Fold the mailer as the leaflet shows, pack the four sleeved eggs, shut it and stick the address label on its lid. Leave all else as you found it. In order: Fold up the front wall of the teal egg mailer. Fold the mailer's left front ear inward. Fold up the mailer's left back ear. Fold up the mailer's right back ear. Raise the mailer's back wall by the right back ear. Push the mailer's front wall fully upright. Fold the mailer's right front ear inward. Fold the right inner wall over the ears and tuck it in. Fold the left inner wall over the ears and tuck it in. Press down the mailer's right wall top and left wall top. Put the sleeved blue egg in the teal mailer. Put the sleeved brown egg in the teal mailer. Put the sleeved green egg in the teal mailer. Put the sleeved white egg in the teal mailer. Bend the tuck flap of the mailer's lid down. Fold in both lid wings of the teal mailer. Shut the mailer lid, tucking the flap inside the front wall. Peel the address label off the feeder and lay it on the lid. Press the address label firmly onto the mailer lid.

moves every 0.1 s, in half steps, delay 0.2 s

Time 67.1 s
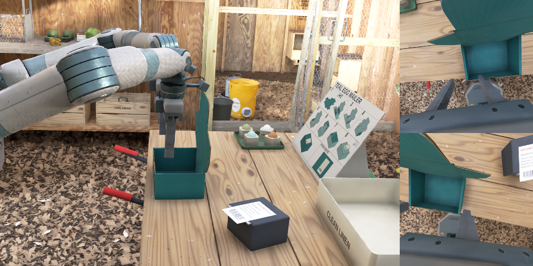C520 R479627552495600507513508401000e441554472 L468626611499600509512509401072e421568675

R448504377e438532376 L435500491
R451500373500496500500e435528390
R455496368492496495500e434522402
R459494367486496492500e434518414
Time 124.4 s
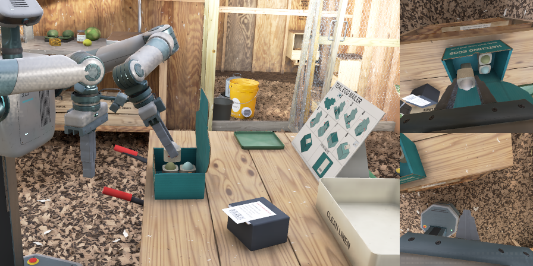C520 R434627518500600500472500404000e361563475 L484633579549587506489500599048e467563659

L499526506
L499554506
L499582506
L500590504
L499586503
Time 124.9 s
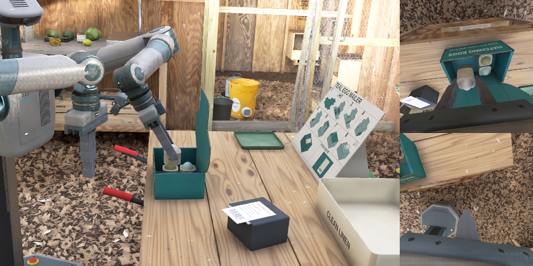C520 R434627518500600500472500404000e361563475 L484639580549587506489500599048e468568658

L499574503
L497554502
L497536502
L498522501
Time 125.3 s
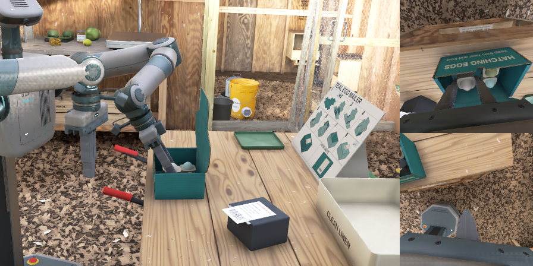C520 R434627518500600500472500404000e361563475 L485654580549587506489500599048e470576657

L499516503e500508493
L499512503
L499506503500498500516
hold
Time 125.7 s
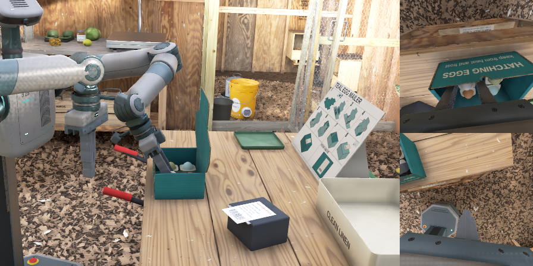C520 R434627518500600500472500404000e361563475 L485658580549587506489500599048e471578656

hold
hold
hold
hold
